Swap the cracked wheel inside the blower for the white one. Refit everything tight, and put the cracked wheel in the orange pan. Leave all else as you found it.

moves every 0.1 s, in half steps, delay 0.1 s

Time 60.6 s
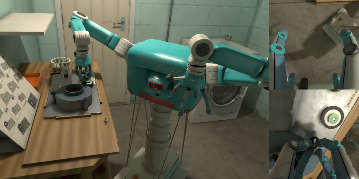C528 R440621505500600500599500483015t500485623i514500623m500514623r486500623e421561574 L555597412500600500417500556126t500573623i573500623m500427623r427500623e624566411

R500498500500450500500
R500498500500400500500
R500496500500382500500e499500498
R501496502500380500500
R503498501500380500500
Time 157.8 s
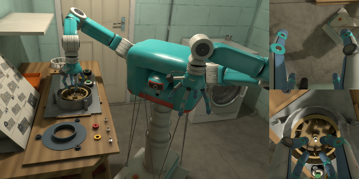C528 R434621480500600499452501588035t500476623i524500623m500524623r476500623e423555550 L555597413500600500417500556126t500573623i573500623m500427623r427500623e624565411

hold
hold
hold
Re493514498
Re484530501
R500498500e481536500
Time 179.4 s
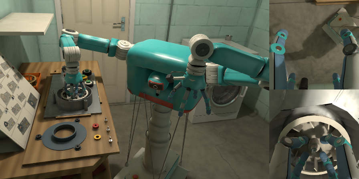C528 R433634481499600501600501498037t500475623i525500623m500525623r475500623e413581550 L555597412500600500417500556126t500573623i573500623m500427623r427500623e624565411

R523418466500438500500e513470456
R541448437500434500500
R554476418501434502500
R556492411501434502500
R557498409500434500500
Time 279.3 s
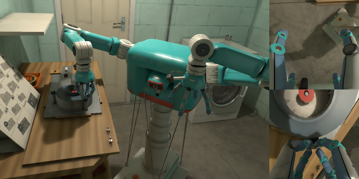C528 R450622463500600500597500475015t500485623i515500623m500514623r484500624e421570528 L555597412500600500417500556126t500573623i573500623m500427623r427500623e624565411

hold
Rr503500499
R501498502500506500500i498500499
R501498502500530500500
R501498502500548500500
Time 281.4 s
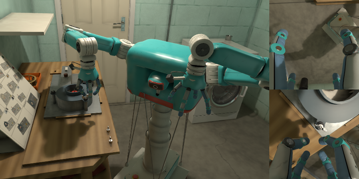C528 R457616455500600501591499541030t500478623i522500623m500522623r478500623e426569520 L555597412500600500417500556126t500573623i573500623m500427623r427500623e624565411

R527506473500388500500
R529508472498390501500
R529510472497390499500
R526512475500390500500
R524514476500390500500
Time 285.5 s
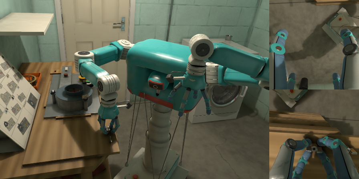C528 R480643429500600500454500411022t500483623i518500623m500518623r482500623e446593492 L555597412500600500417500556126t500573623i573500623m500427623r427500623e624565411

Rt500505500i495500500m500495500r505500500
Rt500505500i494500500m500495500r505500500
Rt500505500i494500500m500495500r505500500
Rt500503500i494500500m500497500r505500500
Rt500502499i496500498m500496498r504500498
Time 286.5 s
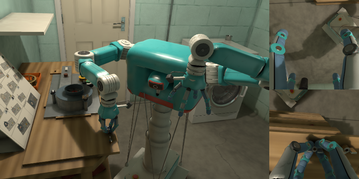C528 R480643429500600500454500411010t500490623i511500623m500513623r488500623e446593492 L555598412500600501417500556126t500573623i573500623m500427623r427500623e624565411

R494446514500496500500
R484436530500490500500
R474434550500486500500
R465436568500486500500
R461438575500486500500
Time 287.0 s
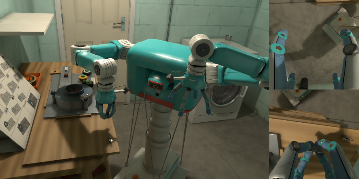C528 R476628437500600500462500408010t500490623i511500623m500513623r488500623e440586497 L555597412500600501417500556126t500573623i573500623m500427623r427500623e624565411

R461446575500484500500
R460450578502484499500e450468568
R457460583502484499500e451462578
R456470587500484500500e454472582
R454480588500486500500e456488585
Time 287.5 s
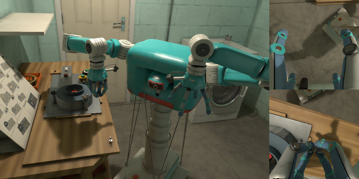C528 R464616459500600499476499403010t500490623i511500623m500513623r488500623e426578515 L555597412500600501417500556126t500573623i573500623m500427623r427500623e624565411

R452486588502486499500
R452488588503484501500
R452488588501484502500
R453486590500486500500
R455488590502486499500
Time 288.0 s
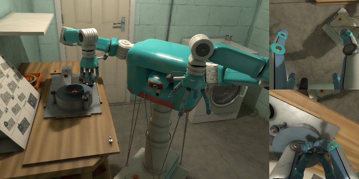C528 R452612483500600499490499401010t500490623i511500623m500513623r488500623e416576540 L555598412500600501417500556126t500573623i573500623m500427623r427500623e624565411

R454488588502484499500
R452490587500484500500
R462504571500488500500e511490595
R482530541500492500500
R494534514
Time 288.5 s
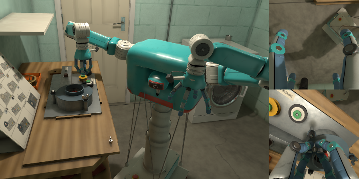C528 R441612503501600499502499400010t500490623i511500623m500513623r488500623e415575569 L555597413500600500417500556126t500573623i573500623m500427623r427500623e624565411

R497518503502498499500
R501502502
hold
hold
R500506500501500502500
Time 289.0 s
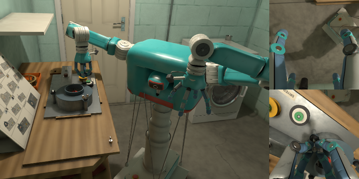C528 R440616505501600500504500400010t500490623i511500623m500513623r488500623e416576572 L555597412500600500417500556126t500573623i573500623m500427623r427500623e624565411

R501516502
R501520502
R501516502
R503508501498500501500
hold
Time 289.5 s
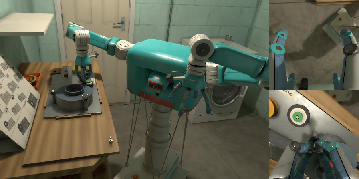C528 R440621505500600500504500400010t500490623i511500623m500513623r488500623e415577572 L555597412500600500417500556126t500573623i573500623m500427623r427500623e624565411

R501498502
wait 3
R501500502i492501496m499491496r508501497
R501504504i492501496m499491496r508501496
R501504504i492501496m499491496r508501496
R501504502i492501496m499491496r508501496
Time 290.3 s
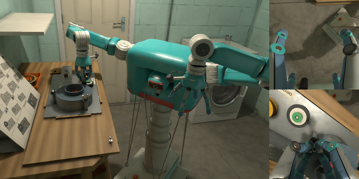C528 R440622506500600500504500400010t500490623i511500623m500513623r488500623e415577573 L555597412500600500417500556126t500573623i573500623m500427623r427500623e624565411

R503504501502500499500t500504498i492501496m499491496r508501496
Ri492501496m499491496r508501496
Ri492501496m499490495r508501496
Ri493502496m499490495r508502496
Ri493502496m499490495r508502496
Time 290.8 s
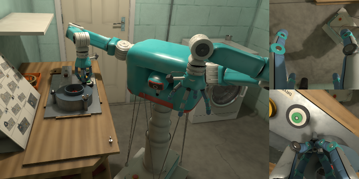C528 R440623506500600501504501400010t500490623i510500623m500514623r488500623e415578572 L555598412500600501417500556126t500573623i573500623m500427623r427500623e624565411

R501498502i493502496m499490495r508502496
R501500502500508500500i493502497m499490495r509502496
R503500501500548500500i493502497m499490495r508502496
R503500501500590500500i493502497m499490495r508502496
R503500501500610500500i493502496m499490495r508502496
R503498501500614500500i493502496m499490495r508502496e503492501
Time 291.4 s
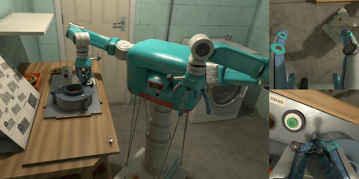C528 R440623505500600500470500405010t500490623i511500623m500513623r488500623e415577572 L555597412500600500417500556126t500573623i573500623m500427623r427500623e624565411

R503498501500614500500i493502496m499490495r508502496
R503500501500614500500i493502497m499490495r508502496
R503500501500616500500i493502497m499490495r508502496
R502498499500616500500i493502497m499490495r508502496
R502498499500614500500i492502496m499490495r508502496e503488501
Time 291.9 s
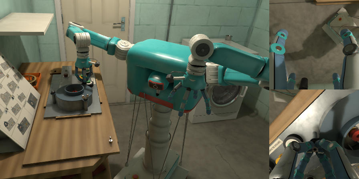C528 R441623505500600500402500480010t500490623i511500623m500514623r489500623e415576572 L555597412500600500417500556126t500573623i573500623m500427623r427500623e624565411

R500500500500616500500i492502496m499490495r508502496
R500500500500614500500i492502496m499490495r508502496
R501498502500614500500i492502496m499490495r508502496
R501498502500616500500i492502496m499490495r508502496
R501500502500616500500i492502496m499490495r508502496
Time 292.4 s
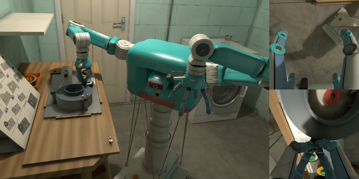C528 R441623505500600501435499576010t500490623i511500623m500513623r489500623e416574572 L555597412500600500417500556126t500573623i573500623m500427623r427500623e624565411

R499500503500614500500i492502496m499490495r508502496
R499498503500616500500i492502496m499490495r507502496
R499498503500616500500i492502496m499490495r507502496e504490505
R499500504500614500500i492502496m499490495r508502496
R501498504500616500500i493502496m499490495r508502496
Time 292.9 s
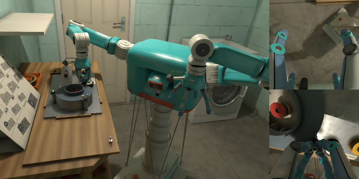C528 R440623505500600501536499593010t500490623i511500623m500513623r488500623e416573572 L555598412500600500417500556126t500573623i573500623m500427623r427500623e624565411

R501500504500616500500i493502497m499491496r508502497
R501500504500614500500i493502497m499491496r508502497
R501498504500614500500i493502497m499491495r508502496
R501498504500614500500i493502497m499491496r508502496
R501500504500616500500i493502497m499490496r508502496
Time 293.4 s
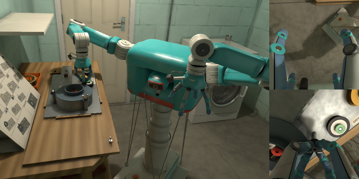C528 R440623505500600500597500523010t500490623i511500623m500513623r488500623e417573573 L555597412500600500417500556126t500573623i573500623m500427623r427500623e624565411

R501500504500616500500i493502497m499490496r508502496e504490501
R501498504500606500500i493502497m499490495r508502496
R501500504500568500500i494502497m499490495r508502496
R501500502i494502497m499490495r508502496
Ri494502497m499490495r508502496
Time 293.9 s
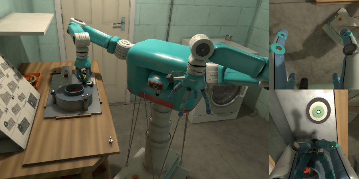C528 R440623505500600500569500428010t500490623i510500623m500513623r488500623e417571573 L555597412500600500417500556126t500573623i573500623m500427623r427500623e624565411

Ri494502497m499490495r508502496
R501494502t500503499i495502498m499492497r506502498
R503472501t500501499i498501499m500497499r502501499
R504450499500492500500t500499500i501500500m500501500r499500500
R504458499500452500500t500497500i503500500m500502500r498500500
R503484501500408500500t500496500i505500500m500503500r497500500
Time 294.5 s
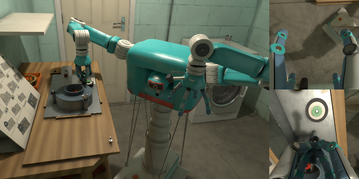C528 R440618505500600500570500428008t500491622i509500622m500512623r489500623e418570573 L555597412500600501417500556126t500573623i573500623m500427623r427500623e624565411

R501498502500388500500t500496500i504500500m500501500
R501498502500384500500r499500500
R501496502500386500500e500500500
R500498500500386500500
R500498500498384501500
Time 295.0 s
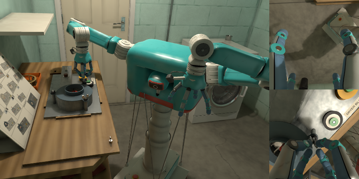C528 R440617505500600501600500507015t500486622i514500622m500514623r486500623e417571572 L555597412500600500417500556126t500573623i573500623m500427623r427500623e624565411

R501498502500382500500
R501498502500382500500
R503498501500384500500
R501498502500384500500e500500500
R501496502498384501500
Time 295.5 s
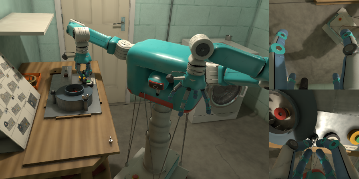C528 R440617505500600501530499595015t500486623i514500623m500514623r486500623e416573572 L555597412500600500417500556126t500573623i573500623m500427623r427500623e624565411

R501496502498386501500
R501502502500392500500
R500518500500432500500
R500530500500484500500
R501522502500544500500
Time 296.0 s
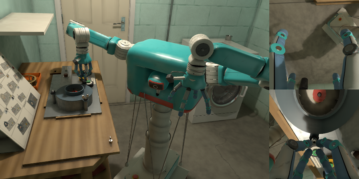C528 R440618505500600500441500581015t500486623i514500623m500514623r486500623e416574572 L555597412500600500417500556126t500573623i573500623m500427623r427500623e624565411

R503506501500590500500
R503498501500612500500e503490503
R501498502500616500500i500500501
R501498502500616500500
R501498502500618500500
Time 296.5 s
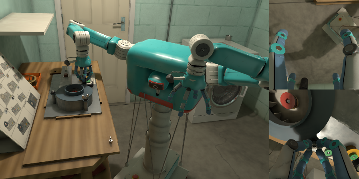C528 R440621505500600500513500599015t500486623i515500623m500514623r486500623e416573572 L555598412500600500417500556126t500573623i573500623m500427623r427500623e624565411

R501498504500616500500i499500500
R501498504500616500500t500500501
R501498502500616500500
R503498501500616500500e503492501
R503498501500616500500i499500500
